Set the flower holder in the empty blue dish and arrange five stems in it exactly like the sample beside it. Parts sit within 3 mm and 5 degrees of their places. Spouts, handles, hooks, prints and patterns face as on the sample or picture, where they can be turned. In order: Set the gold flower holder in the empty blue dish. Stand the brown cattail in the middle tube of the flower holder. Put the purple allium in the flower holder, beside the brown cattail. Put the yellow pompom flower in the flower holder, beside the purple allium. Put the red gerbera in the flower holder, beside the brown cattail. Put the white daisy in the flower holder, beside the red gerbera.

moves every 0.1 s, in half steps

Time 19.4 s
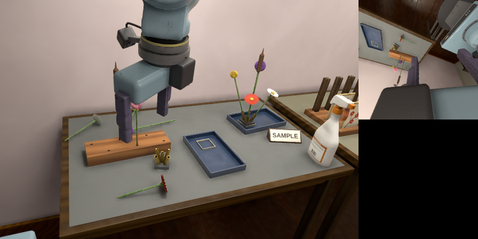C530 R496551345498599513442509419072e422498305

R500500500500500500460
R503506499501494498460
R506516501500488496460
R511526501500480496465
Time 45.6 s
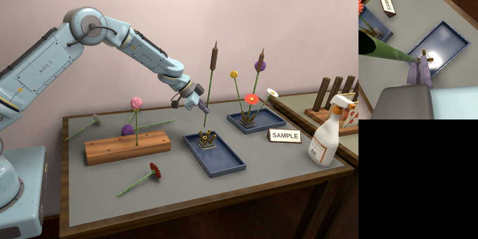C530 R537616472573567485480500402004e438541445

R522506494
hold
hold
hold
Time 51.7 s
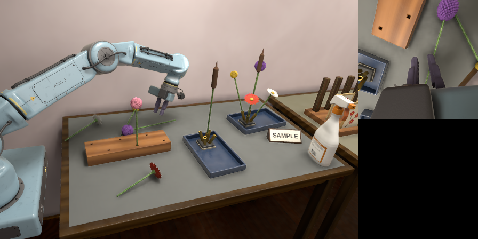C530 R490633491472591470417493556018e441567459

R489512519517526482500e477452496
R492512518515524476500
R494514519514524474500
R494514519514522474500
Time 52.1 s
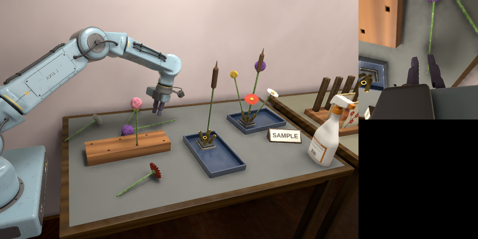C530 R488636496484598485429499570018e435557460

R495516518516522475500
R495518518518520476500
R492520518519516478500
R493524517514512483500
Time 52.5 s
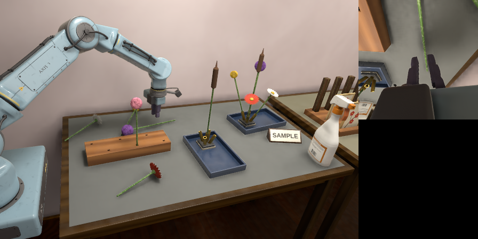C530 R487640499500600499439501579018e427551461

R496524511511510488500
R498518508
hold
hold
hold
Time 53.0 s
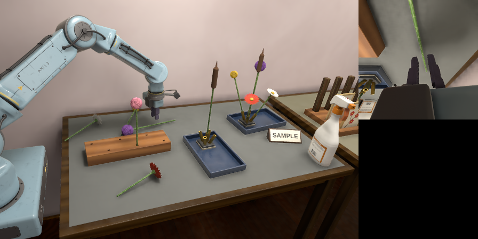C530 R486643501503600502442500581018e425550462

R500520500
R502540501
R501546503
R501538503
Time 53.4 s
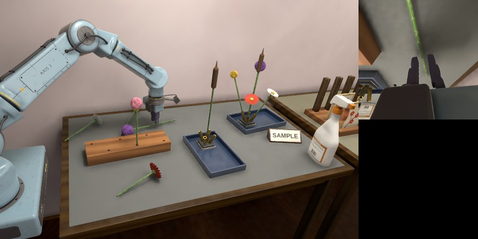C530 R487650501503600502442500581018e426554464

R498528504501500498500
R498520504
hold
R499502502
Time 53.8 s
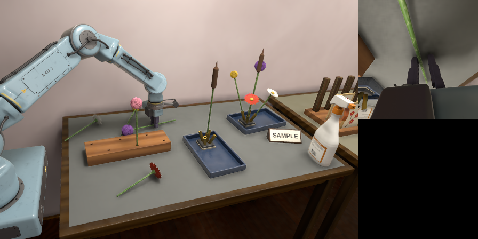C530 R486654502504600502442500581018e426557465

hold
hold
R500500500500500500489
hold
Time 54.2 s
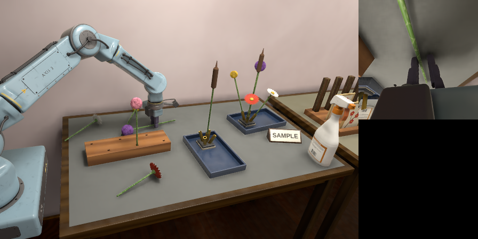C530 R486654502504600502442500581013e426557465

hold
hold
hold
hold
R500478500
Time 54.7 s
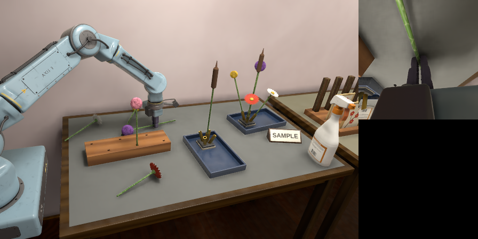C530 R486654502504600502442500581004e426557465

R500452500
R500430500
R500428500
R500454500
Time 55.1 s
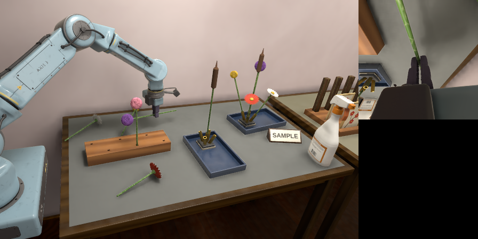C530 R486640502504600503442500581004e424550462

R500484500
hold
hold
R506492497497492496500
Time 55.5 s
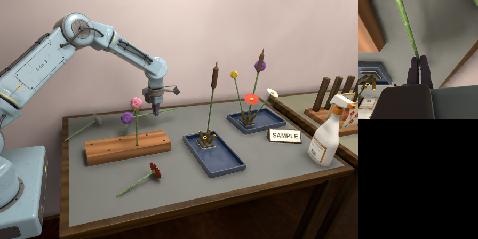C530 R486639502504600502441501581004e423549462

R515484494497482494500
R519480490495474493500
R521480486494468490500
R522482485494466490500
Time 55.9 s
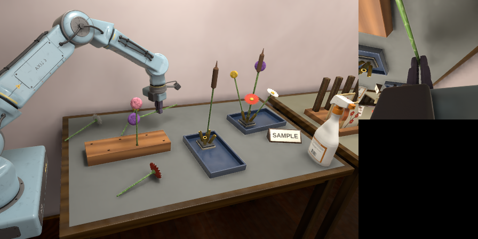C530 R491635499511599500426508567004e424547460

R523482483494466490500
R525484479492464489500
R523484479492464489500
R526484478492464489500
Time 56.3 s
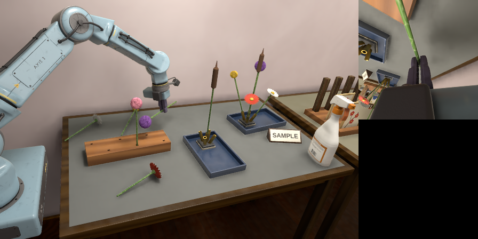C530 R496631495519598498412518544004e424543458

R527482476492464489500
R526482473491466488500
R527484471490466490500e511480476
R528484470490466490500
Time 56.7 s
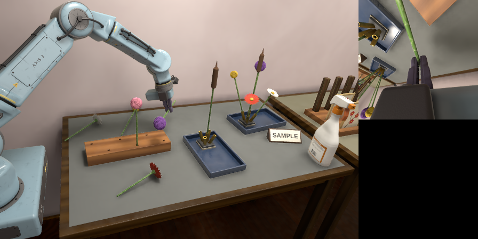C530 R502627489528596498405528517004e426539453

R531482469490466490500
R531482469490464490500
R533482465490464490500
R533484465490466490500
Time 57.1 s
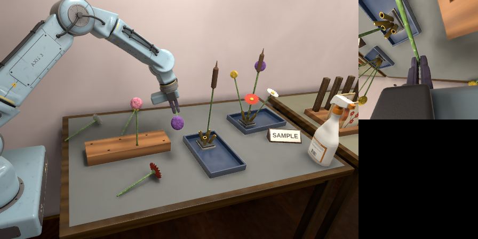C530 R509623482535594499407535489004e428535448

R533482465490466490500
R536482463491466488500
R534484464491466488500
R535484465491466488500
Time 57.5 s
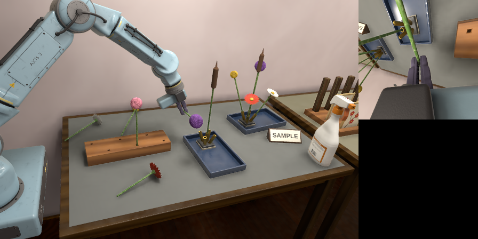C530 R516620474543590502417541463004e431532442

R536484463489466487500
R538482464490466485500
R537484466492466486500
R539486467492466486500
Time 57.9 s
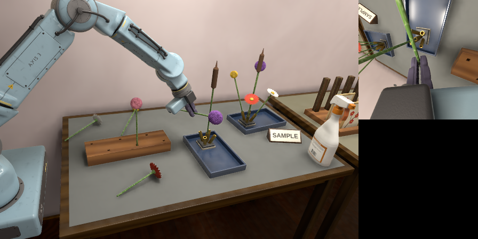C530 R524616466551586508434545440004e435528434

R539484467491466484500
R540484469492468482500
R539486471492470482500
R541486475493468480500
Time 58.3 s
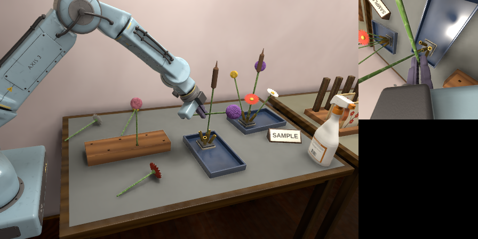C530 R533613459559579516457548423004e440527425

R538486480494470478500
R539488483492470477500
R538490489492472477500
R537490491491474475500
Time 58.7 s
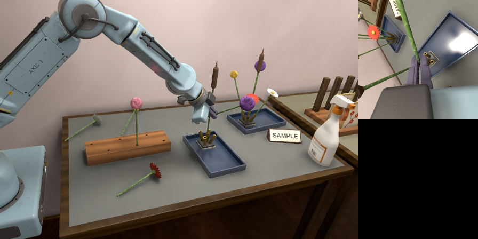C530 R542610456568569526484548414004e445527418

R535492494492474473500
R534494500490476472500
R534494505489478471500
R532494513489480471500
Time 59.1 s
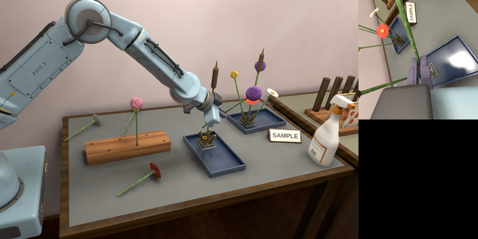C530 R549609457576556533510541409004e447530419

R533496516490482469500
R532498520490484469500
R529502527489486471500
R528506529490490476500
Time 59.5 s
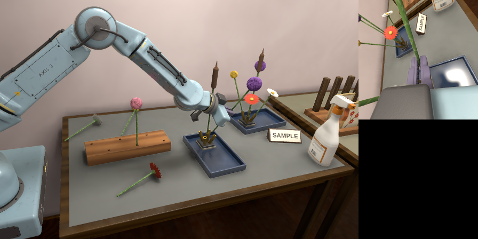C530 R556609461582542539528529409004e449537428

R523510529493494483500e501538544
R511506517
R503502506499500497500
hold
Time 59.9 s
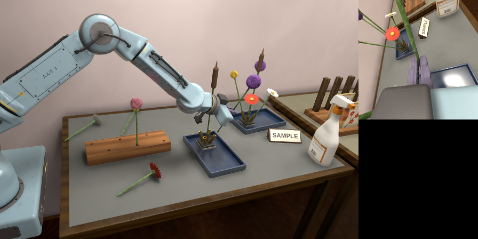C530 R558610464584538539531525408004e449543434

hold
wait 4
R499500497
hold
R500500500
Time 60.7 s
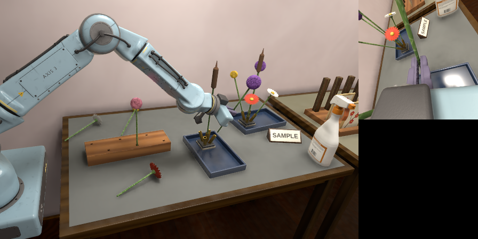C530 R558610464584538539531525408004e449542434

hold
R500498500501498498500
R501496498503492499500
R503492499505488498500
R504490500506484497500
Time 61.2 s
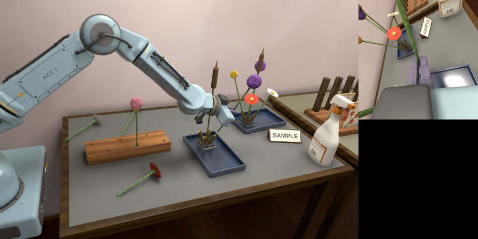C530 R558609464582537544536527411004e451542430

R504490502506484497500
R504488497506486497500
R501488498504490497500
R500494500503494499500
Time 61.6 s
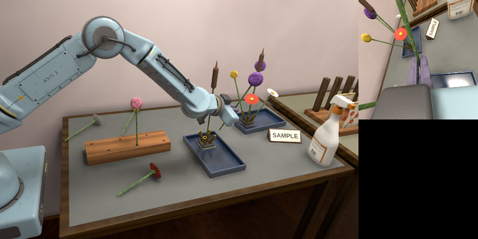C530 R559607464578533554545529416004e455541424

hold
hold
hold
R496510503
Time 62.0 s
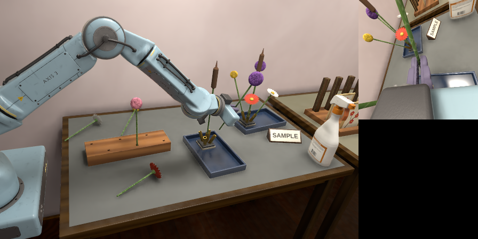C530 R559607464577533555546530417004e455541423

R494518503499500502500
R495514502
hold
hold
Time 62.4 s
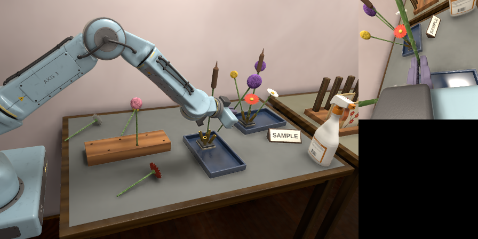C530 R558609464577534554546530416004e455542424

hold
R496508503498500499500
R494516503
R494520503
R496516503
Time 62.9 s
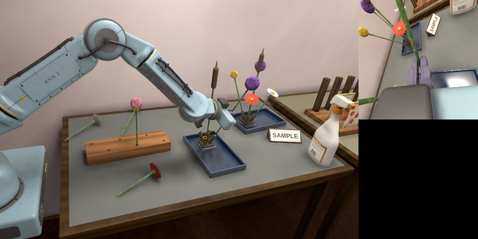C530 R557612465577534554546529416004e455543425

R496516503
R495516502
R493518501
R492520502
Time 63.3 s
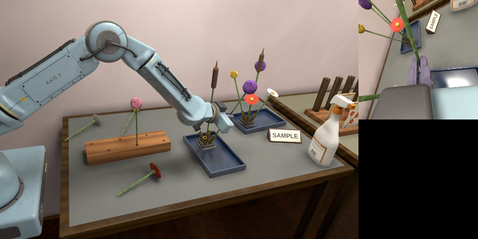C530 R556616465577534554546529416004e456544426

R490528506
R488530505
R491526504
R492518502
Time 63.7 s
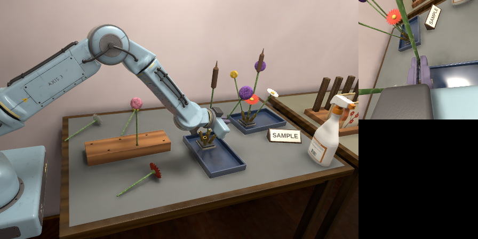C530 R554621466577534554546529416004e456547428

R496510503
hold
hold
hold
R500500500500500500512
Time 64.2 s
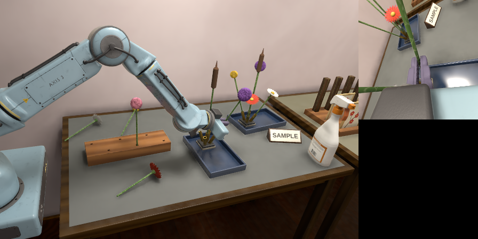C530 R553623467577534554546529416004e456548429

hold
hold
hold
hold
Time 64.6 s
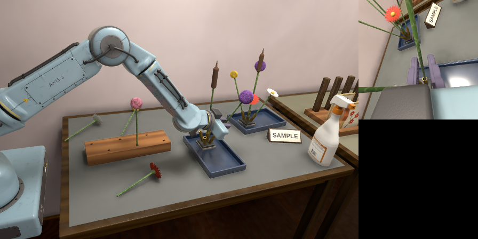C530 R553623467577534554546529416018e456548429

hold
R487494495
R474488490
R457480479e475462495
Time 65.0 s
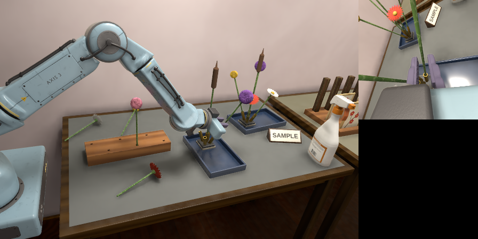C530 R549621465577534554546529416018e455545428

R447474468e468452492
R435462473494496499500e456440489
R428456486485494499500e442434493
R434462507474492502500e437444507
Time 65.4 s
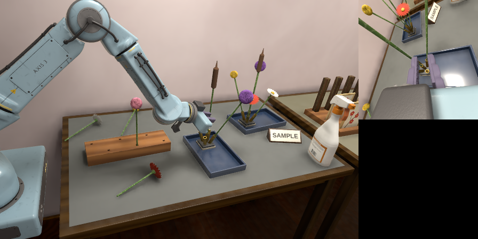C530 R535613460576537553548523416018e445533427

R449478531469488506500
R453488545467486507500
R452494551467486507500
R449502556467488509500
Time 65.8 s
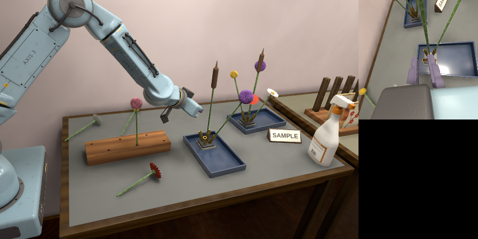C530 R524610470568554549556505417018e434526430

R444508561469486510500
R439516562472484510500
R437520561473484508500
R432524561473482508500
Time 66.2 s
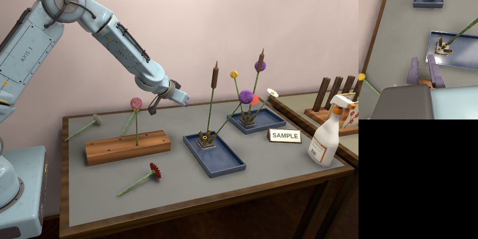C530 R511614484559568543565492425018e428523434

R430526562475482509500
R429528559476482510500
R427532558477482508500
R426534555477480508500
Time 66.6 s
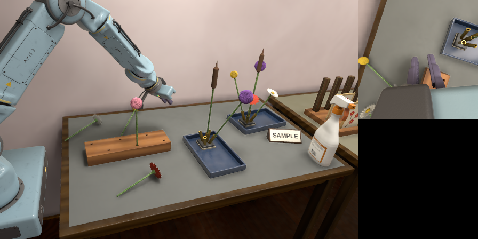C530 R495621497548579537576483437018e426524436

R425536554477480508500
R429534550477480508500e516518513
R424538552477478508500
R428536547479478509500
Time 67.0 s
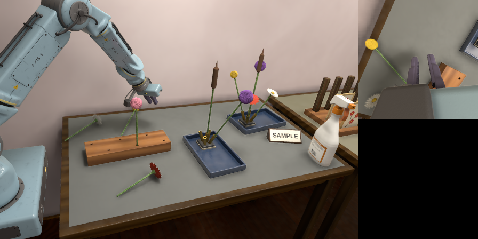C530 R479629508538588530586479453018e429528439

R424538547478476511500
R429536543478476511500
R434536537479476509500
R435536535481476510500
